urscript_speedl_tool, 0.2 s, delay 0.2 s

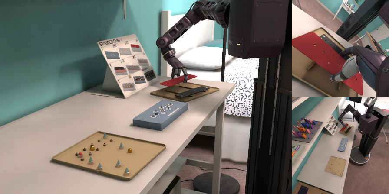R 169 413 1779, 0 100 0, 74 0 -68, 64, tips 13 2 105, 20 79 105, 5 79 106, -9 35 49, -18 34 44. Base. Camera 475, 0 27 96, 100 0 0

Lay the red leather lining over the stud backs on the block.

speedl(in_tool([-0.019, 0.019, -0.087, 0.00, 0.00, 0.00]), a=5)
rq_move(99)
set_thumb([0.000, 0.000, 0.000])
set_index([0.000, 0.000, 0.000])
set_middle([0.000, 0.000, 0.000])
set_ring([0.000, 0.000, 0.000])
set_little([0.000, 0.000, 0.000])
set_base([0.000, 0.000, 0.00])
